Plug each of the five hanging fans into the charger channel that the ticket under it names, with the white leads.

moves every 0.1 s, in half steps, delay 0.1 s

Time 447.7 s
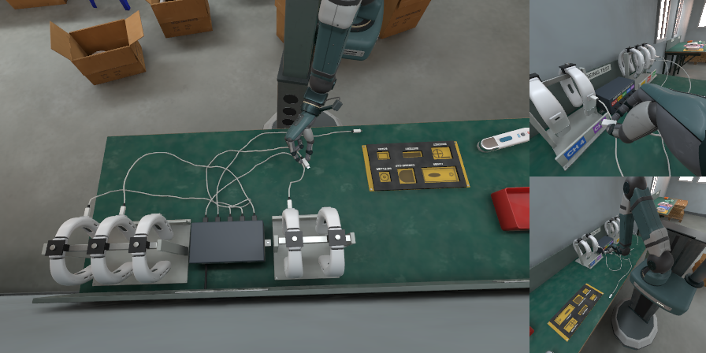C570 R524696336525568432407498464002t515536623i516559625m507545563e539575389

hold
B500500499
B497500491
B492500477
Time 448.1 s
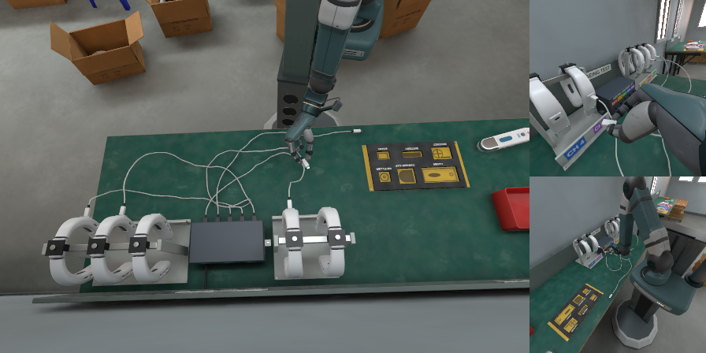C570 R524696336525568431407498464002t515536623i516559625m507545563e539575389

B486500460
R496500501 B481501446
B478501436
B476501431
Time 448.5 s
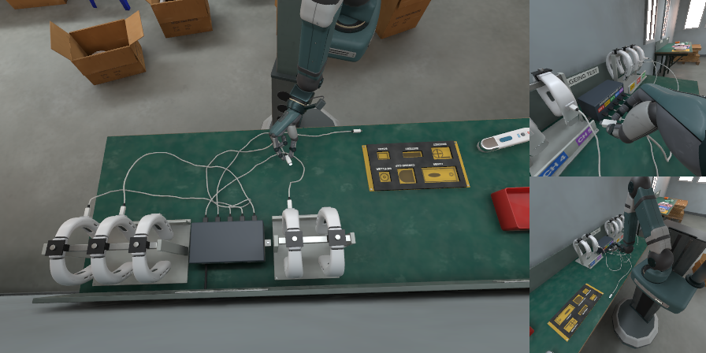C570 R503696341516568429403498476002t515536623i516559625m507545563e523575393

B476502430
B477501432
B479501441
Rt502507498 B483501452
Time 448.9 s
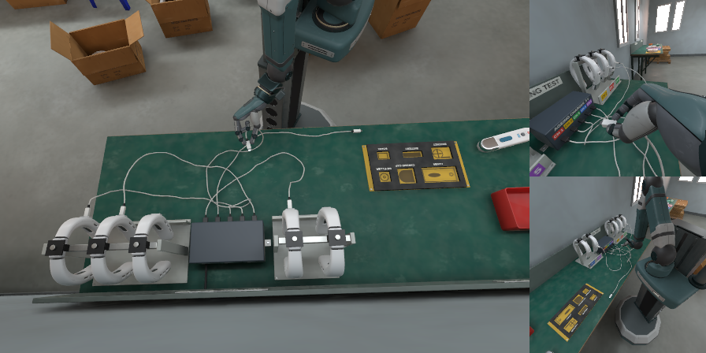C570 R474696356502568427400498496002t515536623i516559625m507545563e503575402

B489501466
B495500483
hold
R502500499
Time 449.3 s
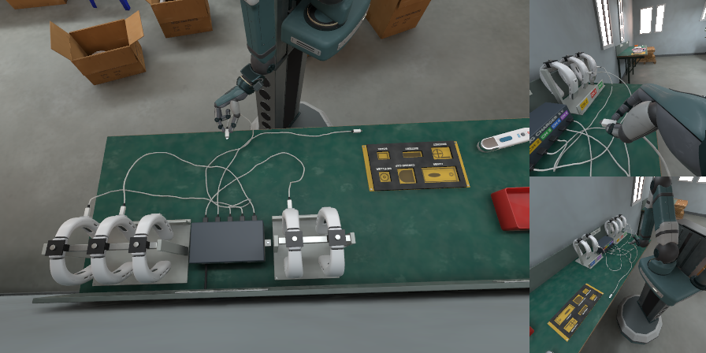C570 R462696363495568427400498504002t517536624i516559625m507545563e498575406

hold
hold
R468502478500502500500
R436504457498502501500
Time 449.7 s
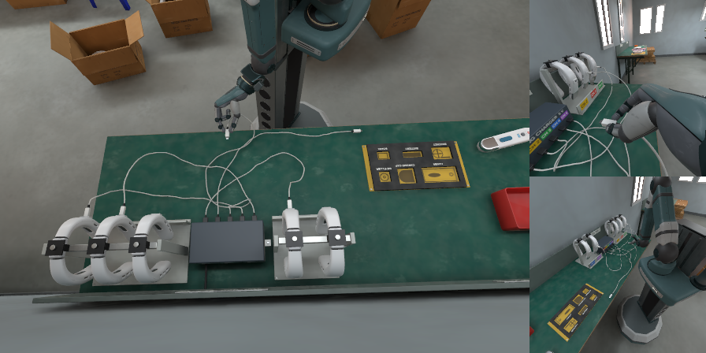C570 R463696363496568427400498504002t517536624i516559625m507545563e498575406

R423504447498502501500
R423502447498502501500t499509497i501491497
R423502449496504501500t500511496i502489496
R421502449t500513496i502487496
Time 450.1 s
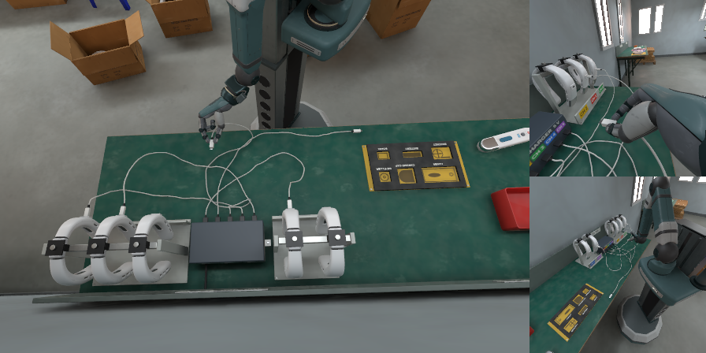C570 R448697353494567426400498506002t517536623i516559625m507545563e495579404

R421504449499502503500t501515495i503485495
R421502449499502503500t501517494i503483494
R421502449i503482493
R421502449496502501500t501518493
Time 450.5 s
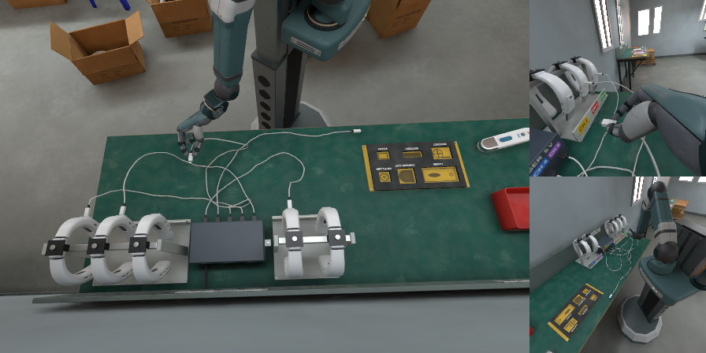C570 R430698340492566425400497508000t516536623i517559625m507545563e489587401

R422504451496502501500
R426504450
R442506447
R457508444498498501500
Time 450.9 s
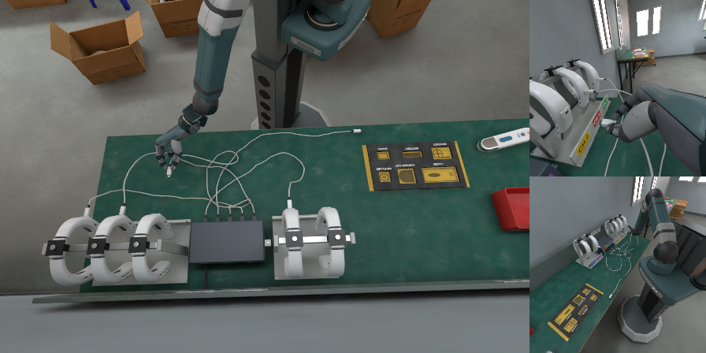C570 R414699328491565424400496509000t516537623i517559625m507545563e485596398

R474510443499496503500
R487510445499494503500
R498510448500494500500
R501508449500494500500t502515495i502485494
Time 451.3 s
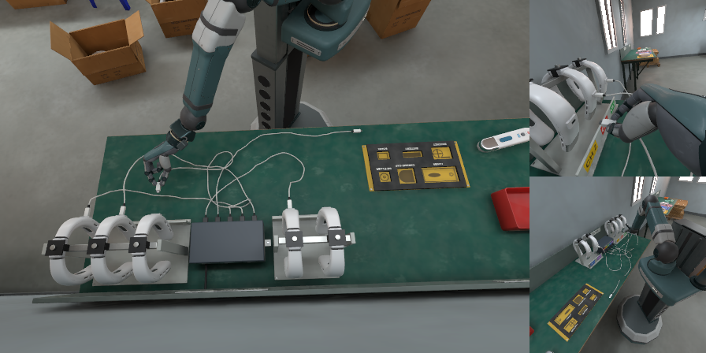C570 R410701316493564424400496506000t516537623i517559625m507545563e484603393

R501506456t501509498i500491497
R501506464498496501500t501507498i500493498
R502502472
R500500481500498500500
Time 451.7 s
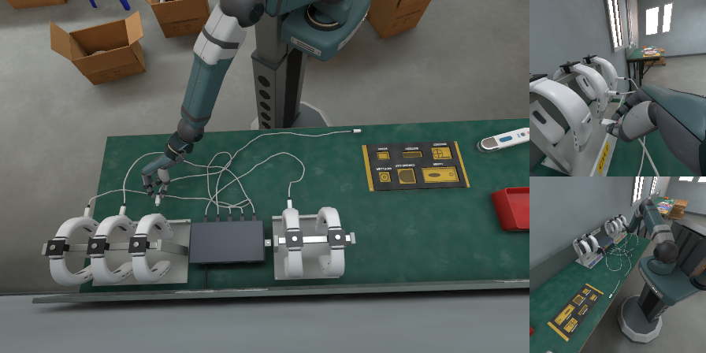C570 R410702307496564423400496502001t516536624i516559625m507545563e484608390

R501498489
R501500497
hold
hold
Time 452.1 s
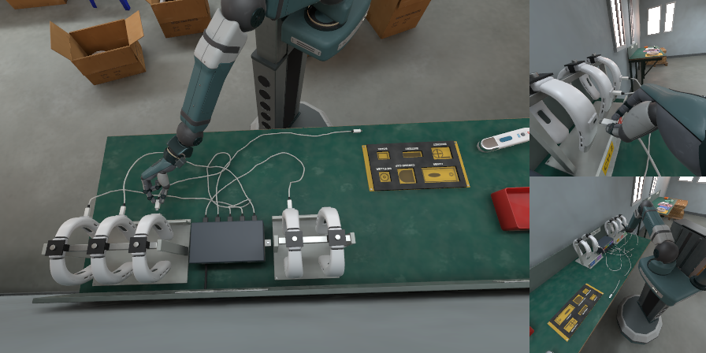C570 R410702305496564423400496501001t517536624i516559625m507545563e485609390

R499500496503498501500
R500498492
R501498489504498501500
R501498489504498499500
R500500494502498499500
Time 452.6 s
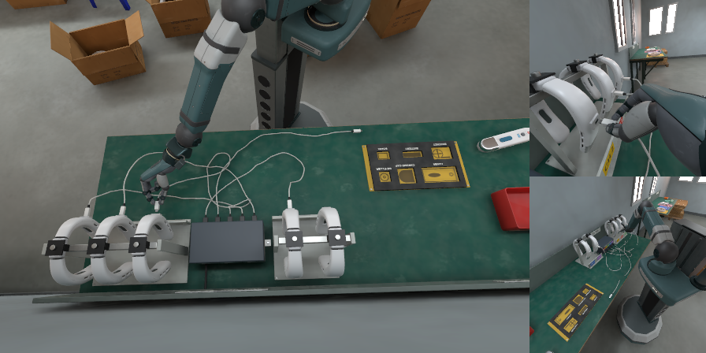C570 R410702304497566425400496500001t517536624i516559625m507545563e485609389

hold
hold
hold
R500498500504500492500
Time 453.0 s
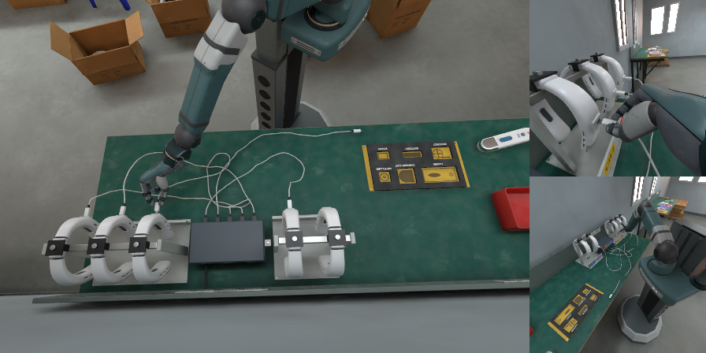C570 R410702303498566425400496499001t517536624i516559625m507545563e485610389

R501496497507502487500
R501496496
R501500496503500497500
R500500494
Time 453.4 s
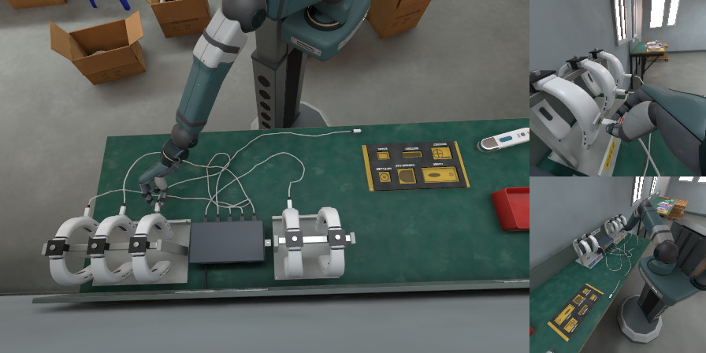C570 R410702303501568427400501500001t517536624i516559625m507545563e485609389

R500500494
Rt500509497i501490496
R501500497500500500500t501511497i502488496
Rt501513495i502486495
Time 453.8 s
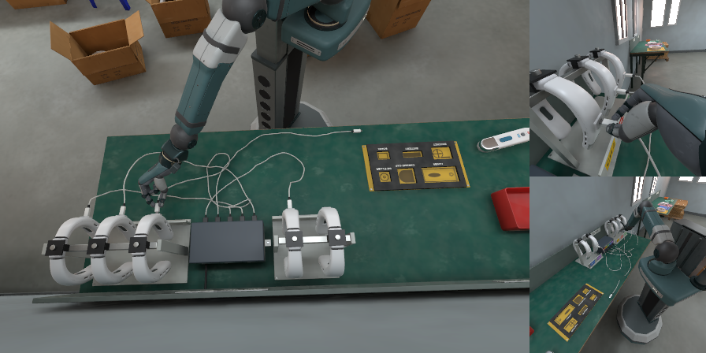C570 R410702302501569428400502500001t516536624i516559625m507545563e485609389

Rt502516494i503485494
Rt502518493i503483493
Rt503521492i504479491
R501502496
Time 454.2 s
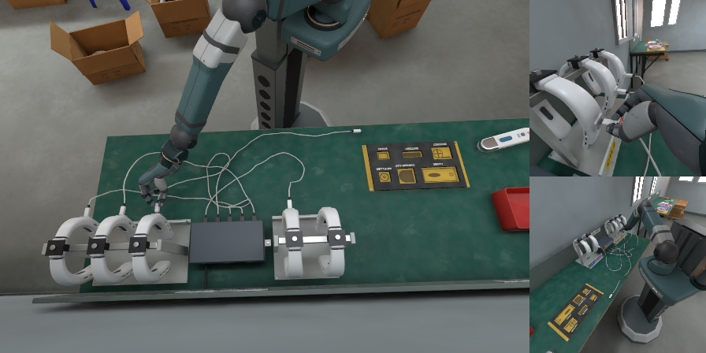C570 R410702302501569428400502500000t516537624i517559625m507545563e485609389

R500502494498500501500t502522491i503478490
R503502495489504504500t503521491
R505504496476506505500
R506506498471508507500
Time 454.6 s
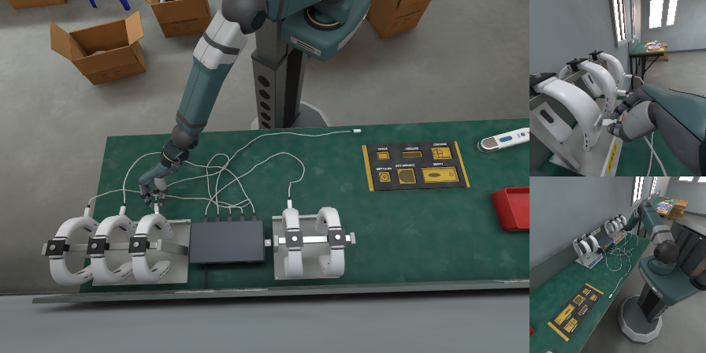C570 R410702302498563422400500502000t515538623i520559625m507545563e485610388

R505506496471508507500
R505506496471506507500t506520492i500477490
R505504496471506507500
R505504494469504510500
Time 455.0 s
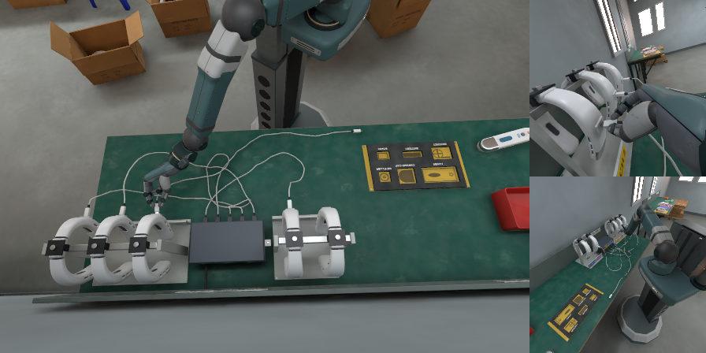C570 R410702302491545411400496508000t513538623i516559625m507545563e484615387

R503504495471504509500t508521491i504478490
R501502496481502506500
hold
Rt503520492
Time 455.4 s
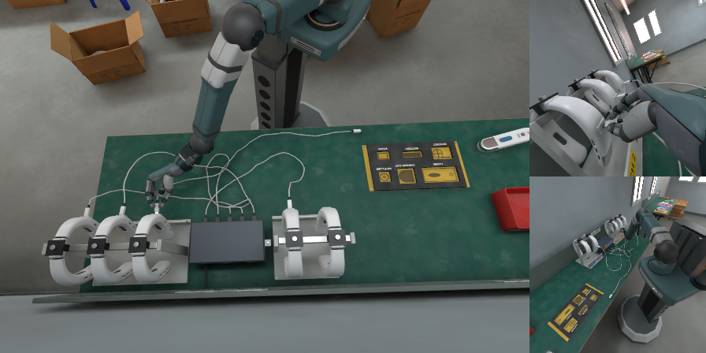C570 R411702301488533406401493510000t517545621i524551623m507545563e484620386

Ri496486494
hold
Rt501494504i493505503m499499512
Rt501495504i494503502
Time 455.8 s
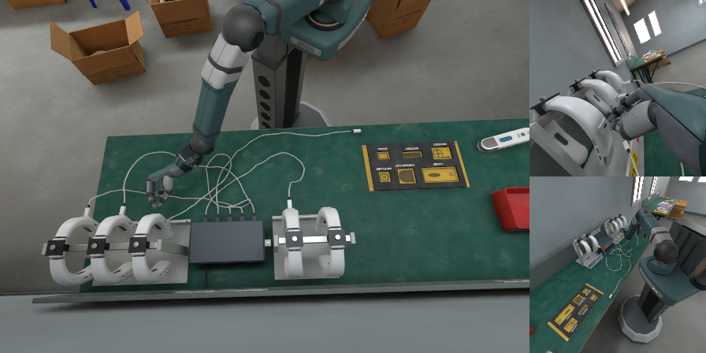C570 R411702301488533406401493510000t514545621i521552624m507544565e484621386

Rt501497503i495501501
Rt501501501i498497500m500500503
Ri500496500
Rt502510496i502490496m500500498
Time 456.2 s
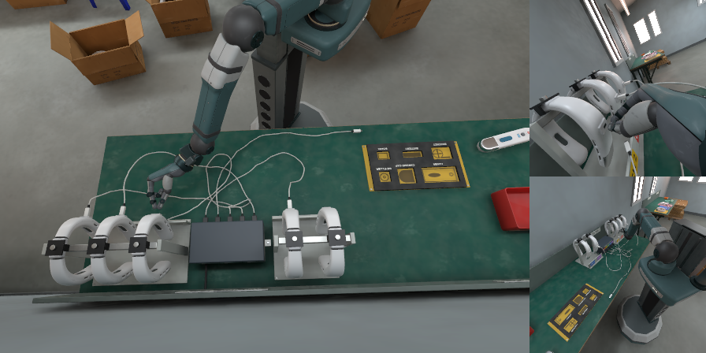C570 R411702301488532406401493510000t514541625i516554626m506544574e484621386

R500500506499500498500t502514495i502487495m500500497
R499502525501504489500t502507497i501494497m500500498
R502504546500508479500t501495499i500504499m500500501
R503508549499510471500t501488500i499510500m500500502
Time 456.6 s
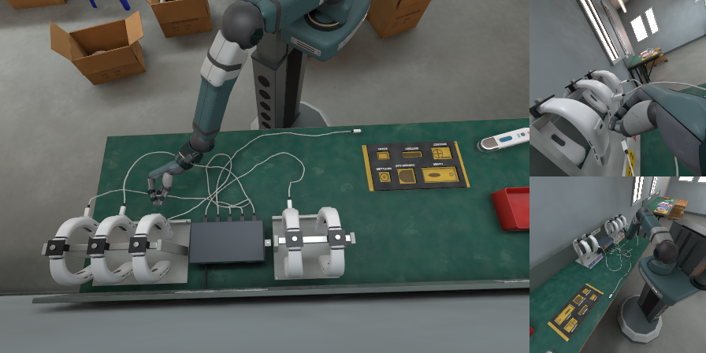C570 R411703306488533407401501513000t514542624i516553625m506544572e483617388

R505512542498512467500t501488501i499510501
R507514529496512468500
R508516519496512468500
R507516510496512466500t500499500
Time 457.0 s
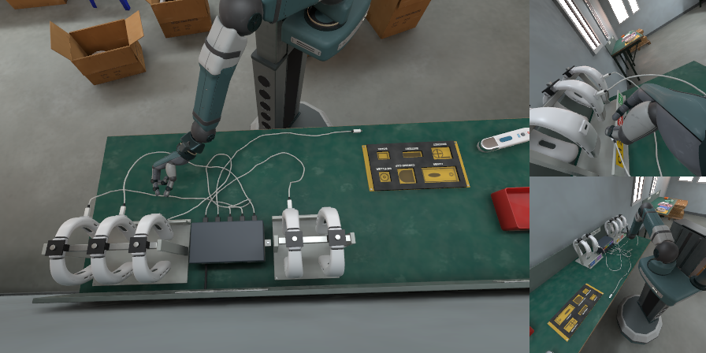C570 R412706313488534407405524521008t515530625i516563626m506544574e483611390

R509516508498512465500
R509516503498514465500
R511518501498514465500
R511518501498516467500
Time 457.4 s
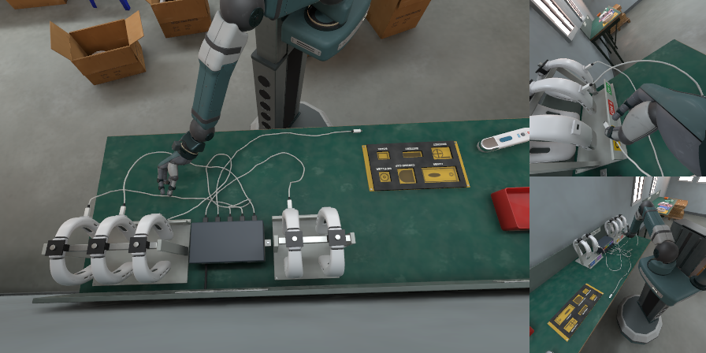C570 R414709314487534407417548529008t515531624i516563626m506544574e484609390

R511516501498516467500
R512516498498516467500
R512516498499518469500
R512516498499518469500
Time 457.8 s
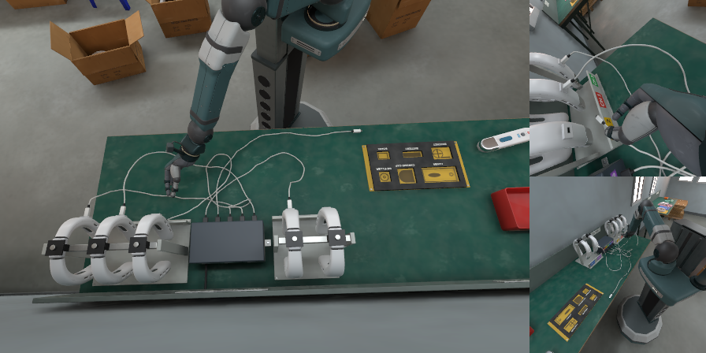C570 R416713313484536408435566538008t515531624i516563626m506544574e485608389

R512516498501520468500
R511518496501520470500
R510520497504520472500
R511524495504522472500
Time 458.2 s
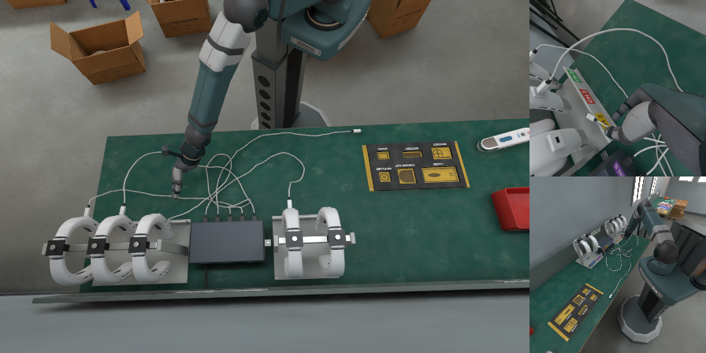C570 R418717313479541411458578546008t515531624i516563626m506544574e486609388

R510528491504522474500
R506534486504516480500
R500534481503508489500
R498536480
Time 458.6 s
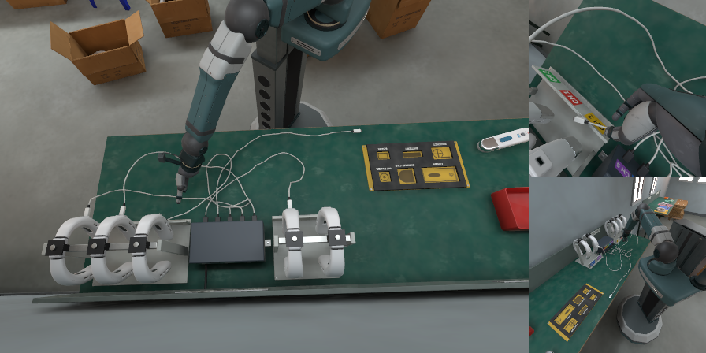C570 R420723311475546415475582552008t515531624i516563626m506544574e486613386

R496530480
R496518489500500500500
hold
hold
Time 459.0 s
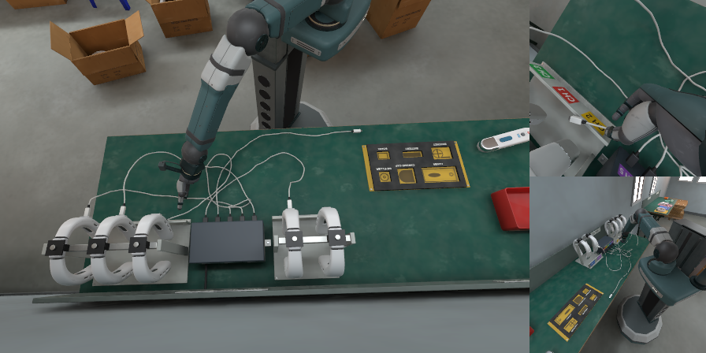C570 R419728308476547415476582552008t515531624i516563626m506544574e486621384

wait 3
R502498499
hold
hold
R499502498
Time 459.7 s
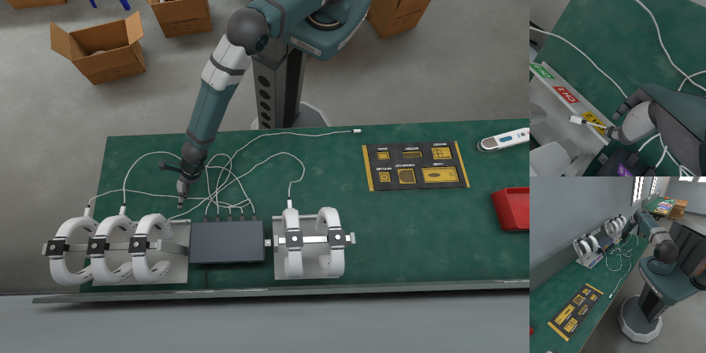C570 R419728308476547415476582552008t515531624i516563626m506544574e486621384

R497506490
R495510483500498500500
R493514477
R493516477
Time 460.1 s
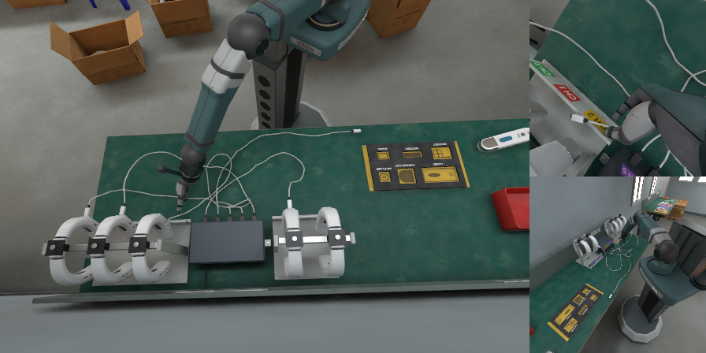C570 R418730304476547415476582552008t515531624i516563626m506544574e486625383

R494512481500498500500
R495508485
R496506489
R498504492
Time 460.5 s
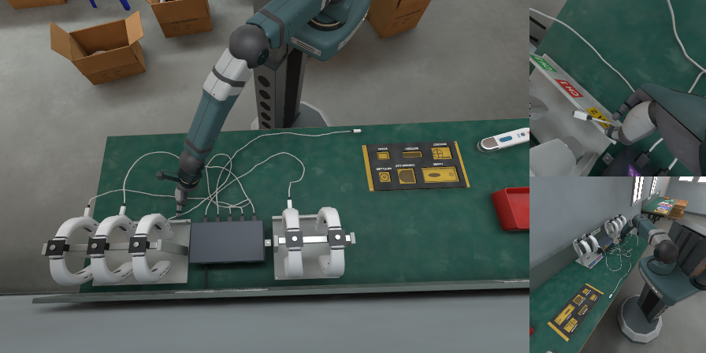C570 R417732301477547415475582552008t515531624i516563626m506544574e486630382

R499504496
hold
hold
Rt500505500i501495500
hold
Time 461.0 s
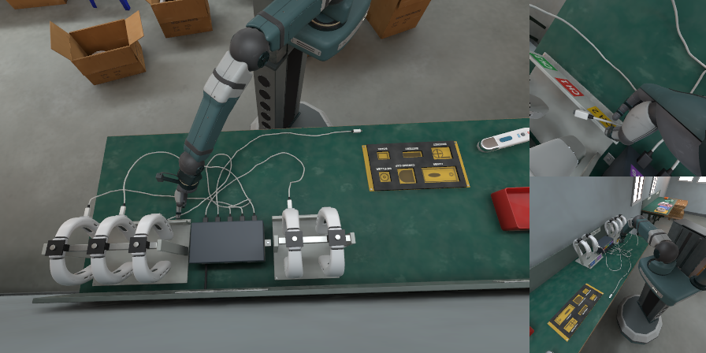C570 R417733300477547415475582552008t515531624i516563626m506544574e486632382

Rt500505500i500494500
Rt500504500i500494500
Rt499504500i500494500
Rt500504500i501493499
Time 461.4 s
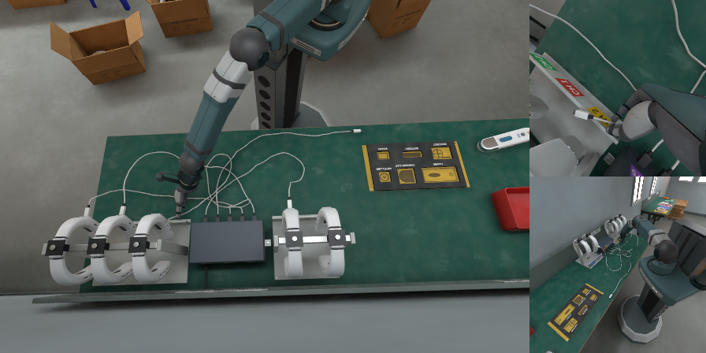C570 R417733300477547415475582552000t516537624i516556626m506544574e486632382

Rt500505500i501493498
Rt500505500i501493498
Rt500507499
Rt500506498i501495499
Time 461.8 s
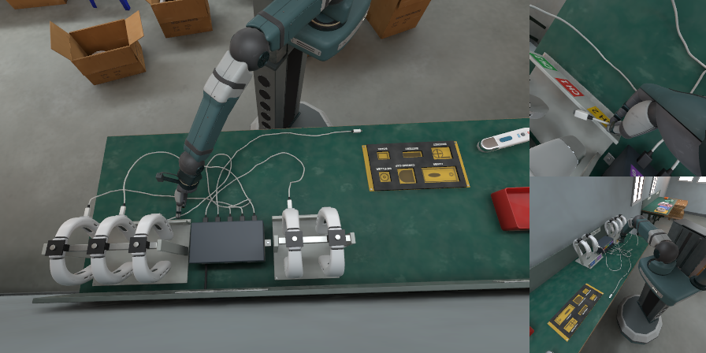C570 R417733300477547415475582552000t515538625i516552626m506544574e486632382

Rt501512496i502489496m500500498
R500498500t502518493i503483493m500500497
R501490504t502521492i503482492m500500497
R502482508m500500497
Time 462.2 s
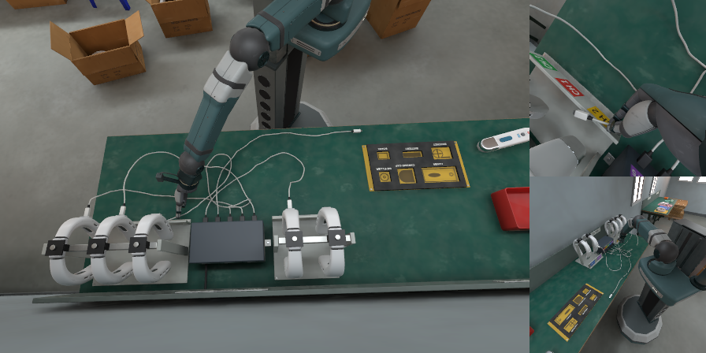C570 R417733300477547415475582552000t515538625i518548624m506544572e486632382

R503478510i502485493m500500497
R504478513t501521493m500500497
R503480522500502500500m500500497
R503484530500504500500m500500497
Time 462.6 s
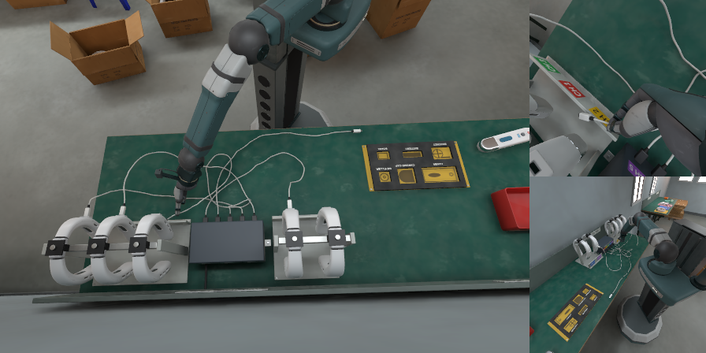C570 R417728303477547415475582552000t515539625i517549625m506544568e486624383

R506490538m500500497
R505492542500504500500m500500497
R504496545500506500500
R503498549m500501498
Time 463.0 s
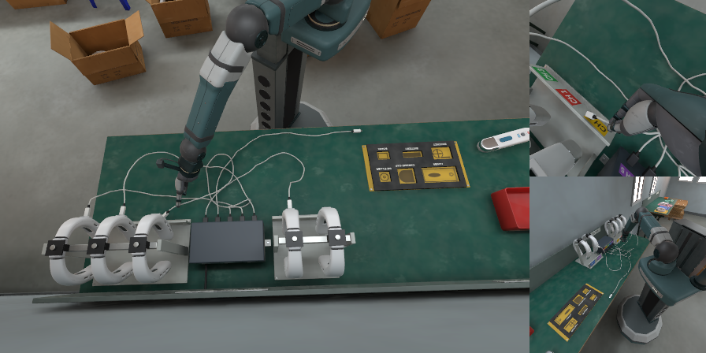C570 R418726311474547415477582552000t515540625i517549625m506544564e485616386

R504504553502506499500
R505508555500506500500
R503510558500506500500
R504510560500506500500
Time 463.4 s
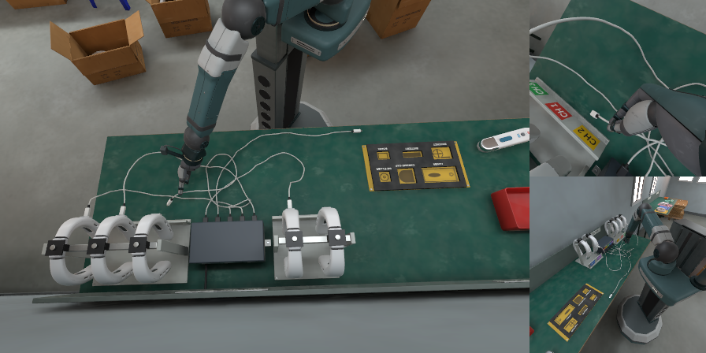C570 R419727322471547417479582553000t515540625i517549625m506545563e484611389

R504512560500508500500
R502512554500508500500
R502508535
hold
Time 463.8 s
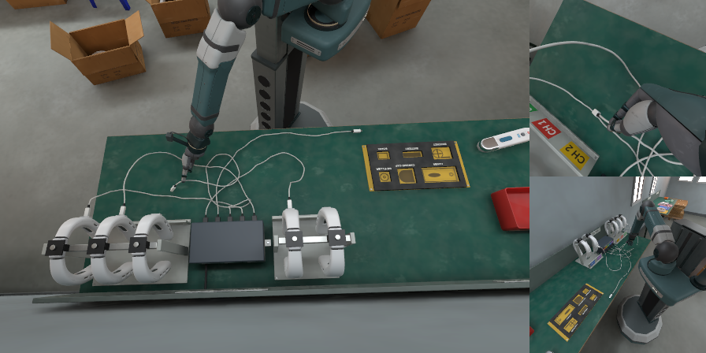C570 R420729333467546418482582554000t515540625i517549625m506545563e482609392

hold
hold
hold
hold
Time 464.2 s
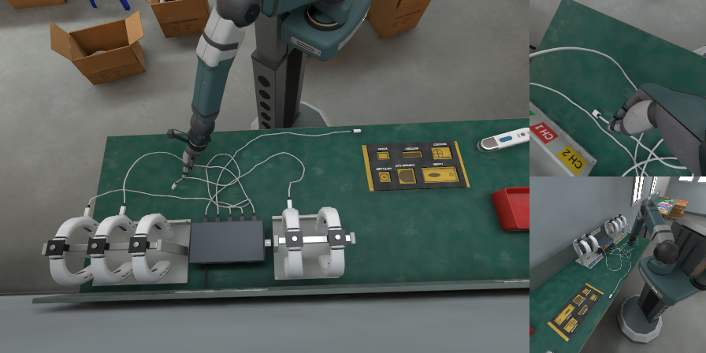C570 R420729335466547418482582554000t515540625i517549625m506545563e482608393

hold
hold
hold
hold
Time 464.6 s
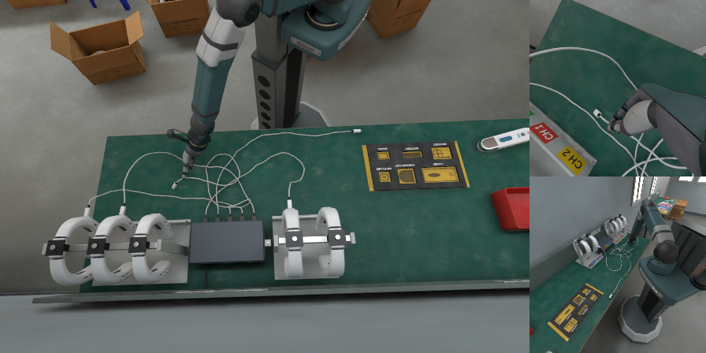C570 R420729335466547418482582554000t515540625i517549625m506545563e482608393

hold
hold
hold
hold
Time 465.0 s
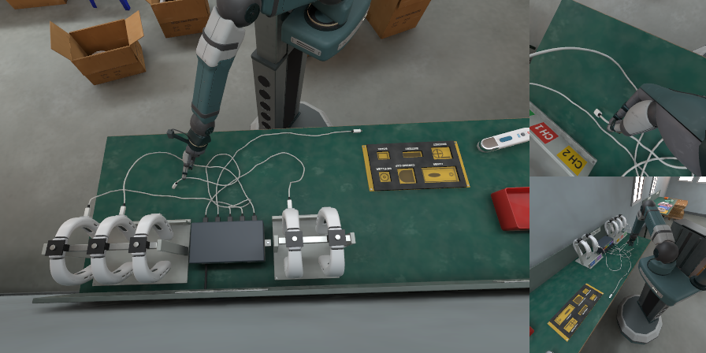C570 R420729335466547418482582554000t515540625i517549625m506545563e482608393

R501508502503496501500
R501514502504492501500
R501518502505492503500
R501518504505492503500
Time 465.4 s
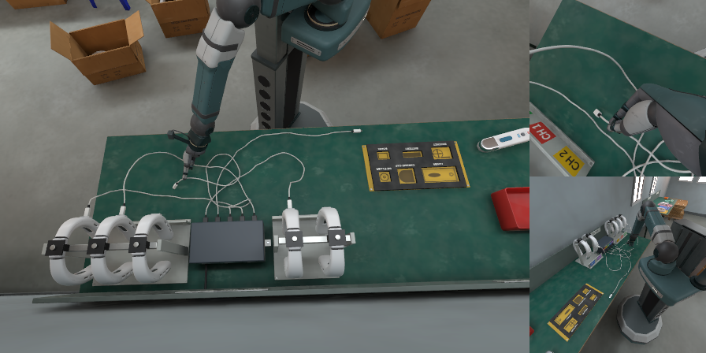C570 R420731335469548418479581555000t515540625i517549625m506545563e481610392

R501518504505490503500
R501518502505490503500
R503518501505492503500
R503518503505492503500
